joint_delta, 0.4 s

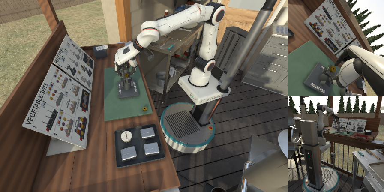R joints -9 8 91 -46 60 9, 679 9 1143, -4 -26 -97, 99 -16 0, 27, tips 21 33 177, 22 100 178, 9 62 105, -14 57 93, -30 56 84. Torso joints 492. Base. Camera 819 695 1649, -25 -66 -71, -94 35 0

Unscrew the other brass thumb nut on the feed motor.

R474493510482507530499t501500500i500500499m500501500l500500500 B500500500
